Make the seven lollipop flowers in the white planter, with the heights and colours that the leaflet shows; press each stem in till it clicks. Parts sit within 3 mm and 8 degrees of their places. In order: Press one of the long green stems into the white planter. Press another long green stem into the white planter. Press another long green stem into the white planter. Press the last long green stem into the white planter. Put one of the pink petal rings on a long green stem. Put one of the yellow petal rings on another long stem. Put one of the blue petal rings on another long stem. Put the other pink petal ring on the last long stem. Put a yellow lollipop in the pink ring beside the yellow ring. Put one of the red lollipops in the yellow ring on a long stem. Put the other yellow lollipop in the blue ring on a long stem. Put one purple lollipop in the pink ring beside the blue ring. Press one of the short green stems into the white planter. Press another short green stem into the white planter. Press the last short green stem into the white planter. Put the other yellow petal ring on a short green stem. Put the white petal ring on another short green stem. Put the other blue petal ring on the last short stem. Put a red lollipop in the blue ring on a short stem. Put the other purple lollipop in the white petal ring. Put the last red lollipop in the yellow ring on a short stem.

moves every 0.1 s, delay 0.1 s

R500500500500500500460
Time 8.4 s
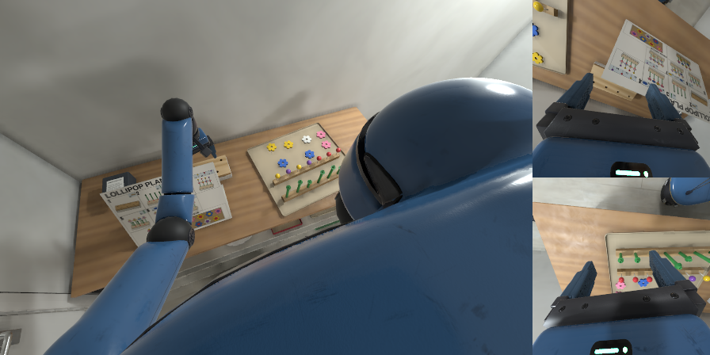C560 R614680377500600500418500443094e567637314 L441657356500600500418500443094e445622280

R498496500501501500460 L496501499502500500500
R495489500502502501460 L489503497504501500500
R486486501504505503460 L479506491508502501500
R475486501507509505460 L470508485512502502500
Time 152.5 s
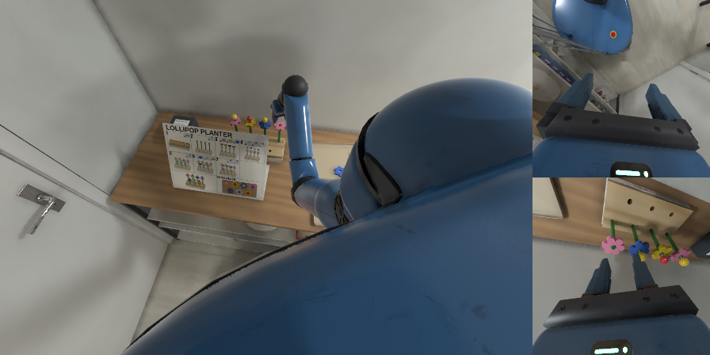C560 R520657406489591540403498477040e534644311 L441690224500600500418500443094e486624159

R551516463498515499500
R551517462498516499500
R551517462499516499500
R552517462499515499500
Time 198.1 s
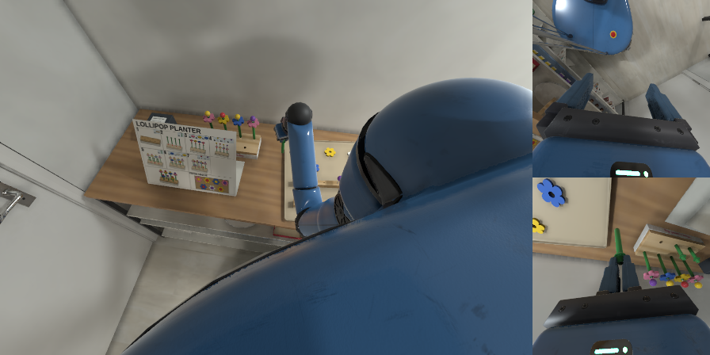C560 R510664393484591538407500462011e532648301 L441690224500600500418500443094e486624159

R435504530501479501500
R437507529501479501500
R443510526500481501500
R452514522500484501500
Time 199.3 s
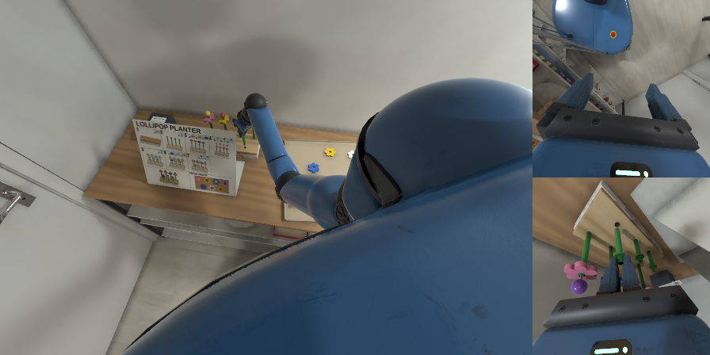C560 R473677410469591529431499428011e520638320 L441690224500600500418500443094e486624159

hold
R500500500
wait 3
R500505499
R499510498
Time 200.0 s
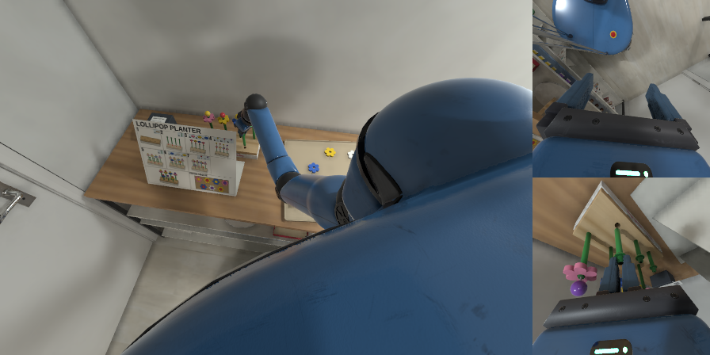C560 R473678410469591529431499428011e520638320 L441690224500600500418500443094e486624159

R499510498
R500507499
R500507500
R500509501
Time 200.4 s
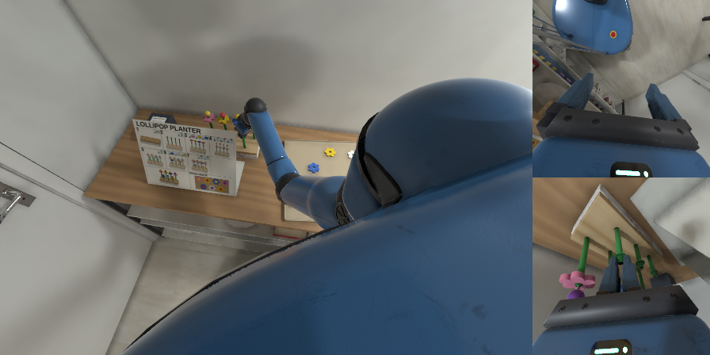C560 R473682410469591529431499428011e520638319 L441690224500600500418500443094e486624159

R501509501
R501511500
R501513500
R501513500500500499500
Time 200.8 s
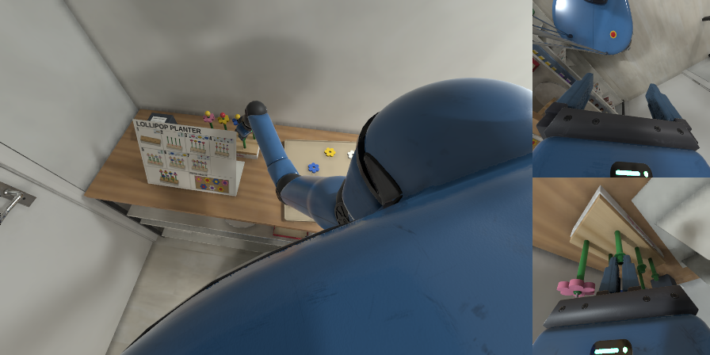C560 R473685411469590529431499428011e520638319 L441690224500600500418500443094e486624159

R501513499
R500510499
R500503499
R501499499
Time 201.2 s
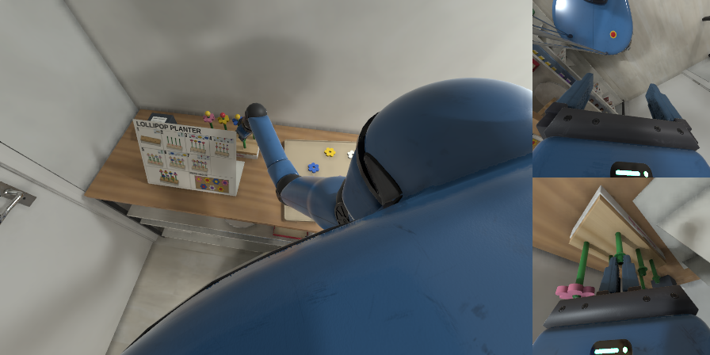C560 R473686411469590530431500428011e520639319 L441690224500600500418500443094e486624159

R500498500
R500498500
hold
hold
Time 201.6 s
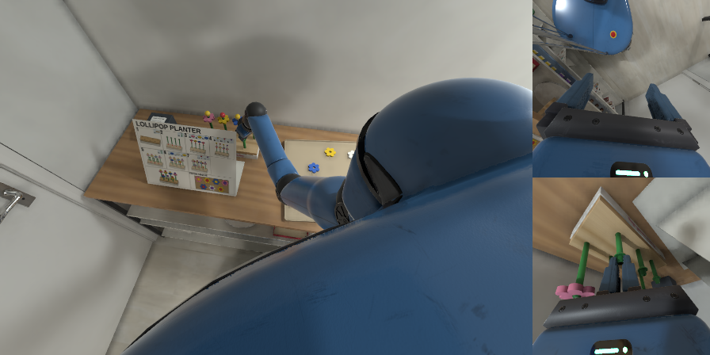C560 R473686410470591529431500428011e520638318 L441690224500600500418500443094e486624158

R500498499500500500519
hold
hold
hold
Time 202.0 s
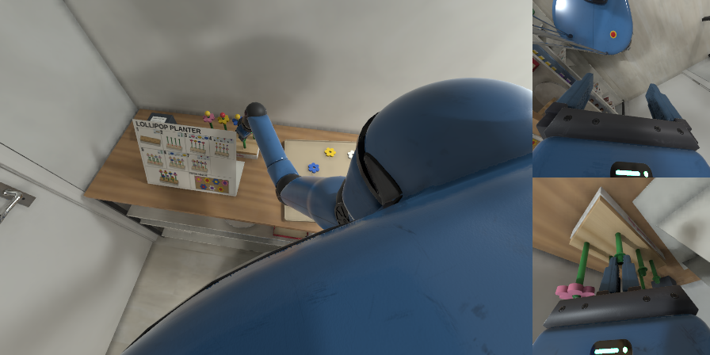C560 R473686410470591529431500428013e520638318 L441690224500600500418500443094e486624158

hold
hold
R500497501
R500491501
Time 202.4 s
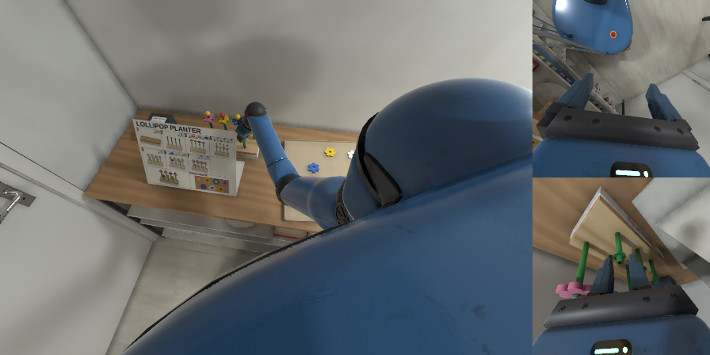C560 R473685410470591529431500428030e520638319 L441690224500600500418500443094e486624159

R504485498500502500500
R510479494500505500500
R522480490499509499500
R537486487497515498500
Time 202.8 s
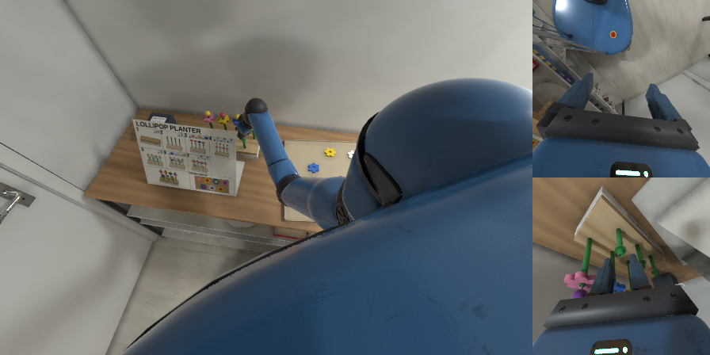C560 R476678408471591531427500431030e522640316 L441690224500600500418500443094e486624158

R550495489497521498500
R560503495497524498500
R564510501496525498500
R567513506496526498500
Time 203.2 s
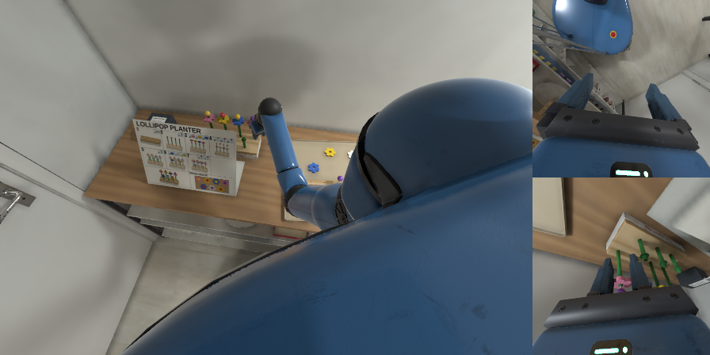C560 R499677405484593533409499458030e529644310 L441690224500600500418500443094e486624159

R567513507496526498500
R566511506496525499500
R565508504496525499500
R564506501496526499500
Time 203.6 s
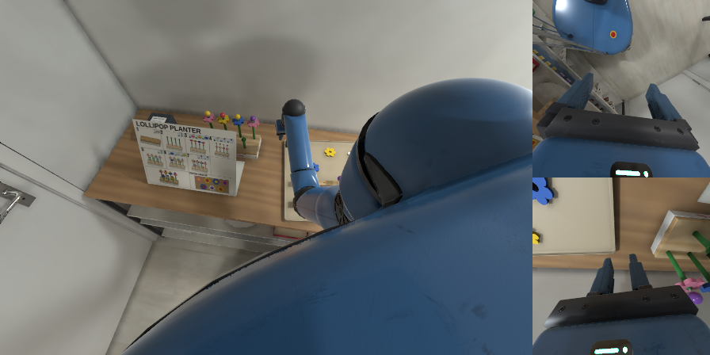C560 R525681407496595532400499490030e534644311 L441690224500600500418500443094e486624159

R562509499496526500500
R562513499497525500500
R561519500497524500500
R558525500497523501500
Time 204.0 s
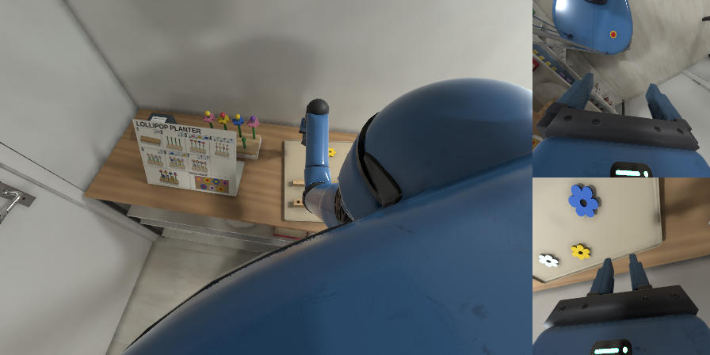C560 R556687407508597524406500533030e543642315 L441690224500600500418500443094e486624159

R551528500498520501500
R541528500498516500500
R529525501499512500500
R518520501500507500500
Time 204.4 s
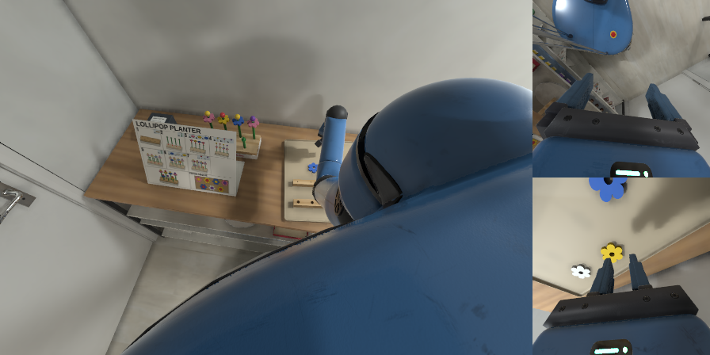C560 R576699407513598517419500558030e549638320 L441690224500600500418500443094e486624159

R509515500500504500500
R503509500
R500505500
R500502500
